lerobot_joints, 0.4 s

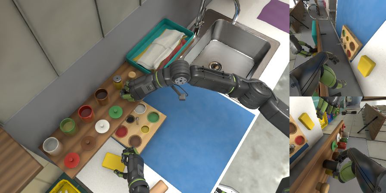R joints 92 12 -66 51 80 -50 -70, 742 -23 302, 78 -5 -62, 6 100 0, 28, tips 15 26 124, 23 70 125, 6 68 125, -10 43 56, -22 42 51. L joints 104 53 -113 105 51 -24 -14, 610 188 166, 77 18 -61, -22 97 0, 65, tips 15 -7 125, 24 -86 126, 7 -86 125, -10 -40 66, -21 -39 59. Torso joints 476. Base. Camera 427 283 1038, 29 -38 -88, -79 -61 0
{"right_j1.pos": 92.2, "right_j2.pos": 12.2, "right_j3.pos": -65.9, "right_j4.pos": 50.6, "right_j5.pos": 80.0, "right_j6.pos": -50.1, "right_j7.pos": -69.5, "right_grip.pos": 29, "right_thumb_x.pos": 15.3, "right_thumb_y.pos": 25.9, "right_thumb_z.pos": 123.9, "right_index_x.pos": 23.3, "right_index_y.pos": 69.7, "right_index_z.pos": 125.4, "right_middle_x.pos": 6.4, "right_middle_y.pos": 67.7, "right_middle_z.pos": 125.0, "right_ring_x.pos": -10.0, "right_ring_y.pos": 43.1, "right_ring_z.pos": 55.8, "right_little_x.pos": -21.9, "right_little_y.pos": 41.9, "right_little_z.pos": 50.5, "left_j1.pos": 104.1, "left_j2.pos": 52.9, "left_j3.pos": -112.6, "left_j4.pos": 105.0, "left_j5.pos": 50.7, "left_j6.pos": -24.2, "left_j7.pos": -13.6, "left_grip.pos": 67, "left_thumb_x.pos": 15.0, "left_thumb_y.pos": -6.9, "left_thumb_z.pos": 124.8, "left_index_x.pos": 23.6, "left_index_y.pos": -86.5, "left_index_z.pos": 125.9, "left_middle_x.pos": 6.6, "left_middle_y.pos": -86.4, "left_middle_z.pos": 125.5, "left_ring_x.pos": -9.8, "left_ring_y.pos": -40.2, "left_ring_z.pos": 65.9, "left_little_x.pos": -21.4, "left_little_y.pos": -39.1, "left_little_z.pos": 59.5, "t1.pos": 476.1, "forward.pos": 0.0, "left.pos": 0.0, "turn_left.pos": 0.0}

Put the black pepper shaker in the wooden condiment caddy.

{"right_j1.pos": 93.4, "right_j2.pos": 12.5, "right_j3.pos": -65.6, "right_j4.pos": 51.6, "right_j5.pos": 79.9, "right_j6.pos": -51.4, "right_j7.pos": -68.5, "right_grip.pos": 14, "right_thumb_x.pos": 16.2, "right_thumb_y.pos": 37.5, "right_thumb_z.pos": 120.8, "right_index_x.pos": 22.7, "right_index_y.pos": 62.4, "right_index_z.pos": 123.1, "right_middle_x.pos": 6.3, "right_middle_y.pos": 61.4, "right_middle_z.pos": 123.0, "right_ring_x.pos": -10.1, "right_ring_y.pos": 43.3, "right_ring_z.pos": 55.7, "right_little_x.pos": -21.5, "right_little_y.pos": 42.0, "right_little_z.pos": 50.4, "left_j1.pos": 104.1, "left_j2.pos": 52.9, "left_j3.pos": -112.6, "left_j4.pos": 105.0, "left_j5.pos": 50.7, "left_j6.pos": -24.2, "left_j7.pos": -13.5, "left_grip.pos": 67, "left_thumb_x.pos": 15.2, "left_thumb_y.pos": -6.9, "left_thumb_z.pos": 124.9, "left_index_x.pos": 23.7, "left_index_y.pos": -86.4, "left_index_z.pos": 125.9, "left_middle_x.pos": 6.6, "left_middle_y.pos": -86.9, "left_middle_z.pos": 125.5, "left_ring_x.pos": -9.8, "left_ring_y.pos": -40.0, "left_ring_z.pos": 65.8, "left_little_x.pos": -21.2, "left_little_y.pos": -39.1, "left_little_z.pos": 59.5, "t1.pos": 476.1, "forward.pos": 0.1, "left.pos": -0.2, "turn_left.pos": 0.0}
